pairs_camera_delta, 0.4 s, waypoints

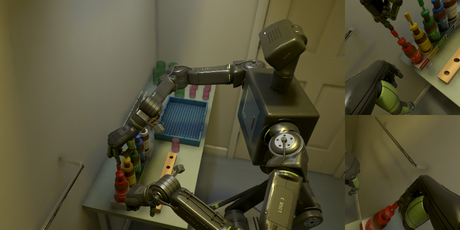R -188 163 1015, -17 88 45, -82 12 -56, 0, tips 21 44 81, 18 46 124, 6 44 75, -10 40 66, -23 39 59. L -100 308 964, -2 77 64, 84 35 -41, 41, tips 15 -8 125, 15 -85 125, 6 -43 75, -10 -41 66, -21 -39 59. Base. Camera 1021, 2 -77 -64

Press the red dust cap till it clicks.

R: position x=+0 y=+7 z=+7 rotation rx=+1.5 ry=+1.3 rz=-1.2 thumb thumb_x=+1 thumb_y=+1 thumb_z=+0 index index_x=-1 index_y=+6 index_z=+1 middle middle_x=+0 middle_y=+0 middle_z=+0 ring ring_x=+0 ring_y=+0 ring_z=+0 | L: position x=-2 y=+1 z=+0 rotation rx=+0.0 ry=+0.1 rz=-0.1 grip=-1 thumb thumb_x=+0 thumb_y=+0 thumb_z=+0 index index_x=-1 index_y=+0 index_z=+0 middle middle_x=+0 middle_y=+0 middle_z=+0 ring ring_x=+0 ring_y=+0 ring_z=+0 little little_x=+0 little_y=+0 little_z=-1 | base forward=+0 left=+0 turn_left=+0.0
